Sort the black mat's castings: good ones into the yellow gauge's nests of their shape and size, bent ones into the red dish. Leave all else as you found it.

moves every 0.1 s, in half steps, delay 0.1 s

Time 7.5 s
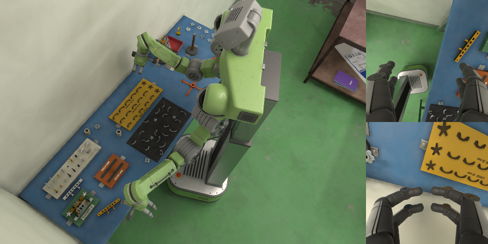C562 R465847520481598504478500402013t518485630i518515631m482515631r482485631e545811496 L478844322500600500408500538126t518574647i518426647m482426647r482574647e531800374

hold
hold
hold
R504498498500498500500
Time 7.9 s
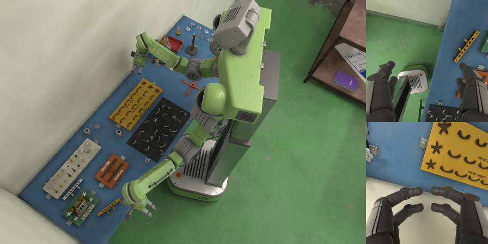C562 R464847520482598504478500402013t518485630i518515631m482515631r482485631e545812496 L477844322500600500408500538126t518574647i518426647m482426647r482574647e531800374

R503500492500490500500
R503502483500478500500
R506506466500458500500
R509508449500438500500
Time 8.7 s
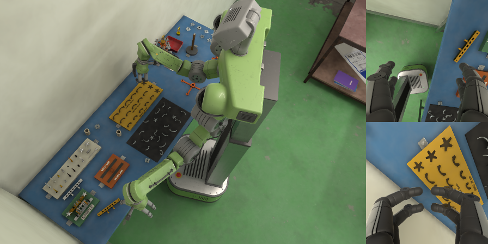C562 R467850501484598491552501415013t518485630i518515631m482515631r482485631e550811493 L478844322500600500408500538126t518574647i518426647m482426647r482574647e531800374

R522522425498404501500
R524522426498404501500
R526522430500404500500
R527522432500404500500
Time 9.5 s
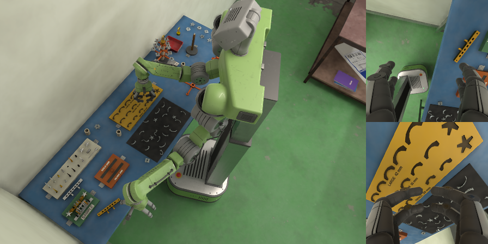C562 R478860472507598482594500534013t518485630i518515631m482515631r482485631e550808487 L478844322500600500408500538126t518574647i518426647m482426647r482574647e531800374

R524520444500404500500
R522518445498404501500
R521518448498404501500
R520518448498406501500
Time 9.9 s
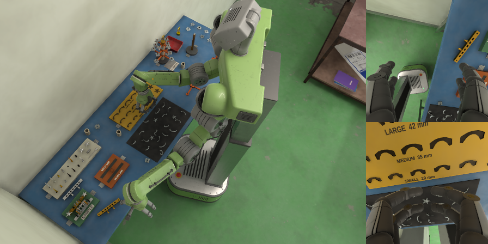C562 R482864462516598489558500581013t518485630i518515631m482515631r482485631e548806484 L478844322500600500408500538126t518574647i518426647m482426647r482574647e531800374

R517516452500410500500
R514514455500416500500e489482477 Le500502500
R509512464498432501500e490486480
R507510472498446501500e495492485
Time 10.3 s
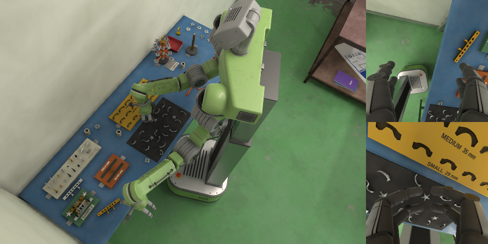C562 R485867452519598502495499600013t518485630i518515631m482515631r482485631e545802479 L478844322500600500408500538126t518574647i518426647m482426647r482574647e531800374

R506510484498466501500e497498490
R503504492498480501500
R504502498
R502498499500496500500
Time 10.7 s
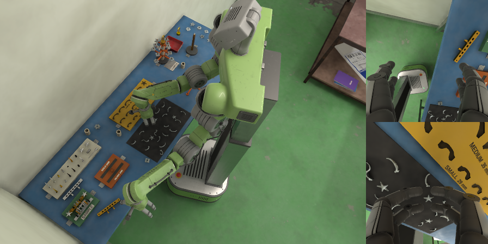C562 R485869449519598504477500597013t518485630i518515631m482515631r482485631e544802477 L478844322500600500408500538126t518574647i518426647m482426647r482574647e531800375

hold
hold
R501508502
R499518503
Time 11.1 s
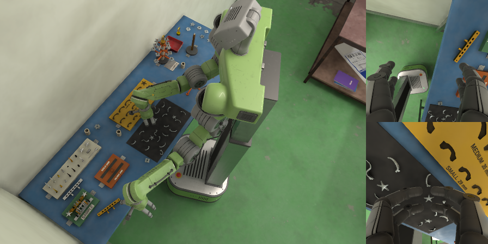C562 R485869449519598505476500597013t518485630i518515631m482515631r482485631e544802477 L478844322500600500408500538126t518574647i518426647m482426647r482574647e531800374

R499524503498498501500
R499524503
R501518502
R501512502t500504500i500497500m500497500r500503500
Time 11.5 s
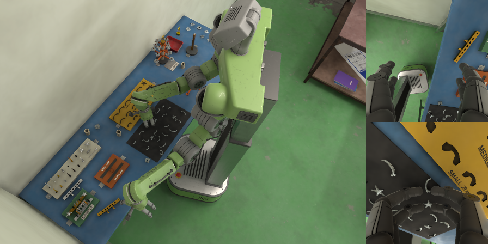C562 R485874449519598504475500597013t518485630i518515631m482515631r482485631e543804477 L478844322500600500408500538126t518574647i518426647m482426647r482574647e531800374

Rt500506500i500495500m500495500r500505500
Ri500495500m500495500r500505500
Rt500504500i500495500m500495500r500505500
R503500501t500503500i500495500m500495500r500505500
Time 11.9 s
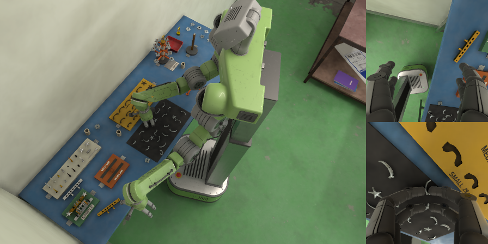C562 R485875449519598504475500597003t518491630i518510631m482510631r482490631e543804477 L478844322500600500408500538126t518574647i518426647m482426647r482574647e531800374

Rt500503500i500495500m500495500r500505500
Rt500504500i500496500m500496500r500504500
Rt500501498i500496497m500497497r500503497
R501498502t500501498i500495496m500495496r500505496
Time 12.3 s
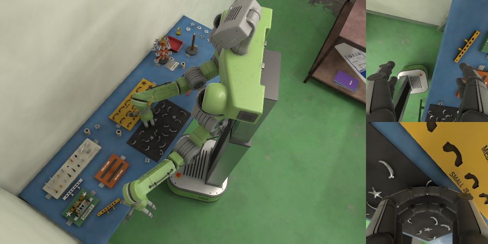C562 R485875449518598504475500597000t518494631i518507632m482506631r482494631e543804477 L478844322500600500408500538126t518574647i518426647m482426647r482574647e531800374

R501492502t500503497i500493495m500494496r500506496
R501484502500502500500t500504498i500494497m500494497r500506497
R501474502500510500500
R500468504500522500500
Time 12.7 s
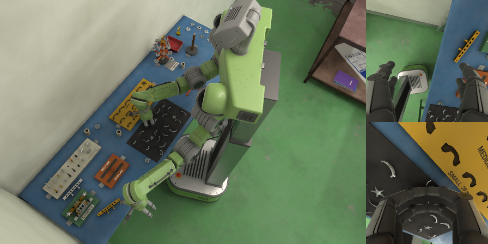C562 R484872449519598504478500598000t518493630i518506631m482506630r482494630e544803477 L478844322500600500408500538126t518574647i518426647m482426647r482574647e531800374

R496466506500542500500m500494497
R494470510500562500500r500506497
R488480512500580500500
R486490513500590500500t500505498i500493496m500493497r500507497
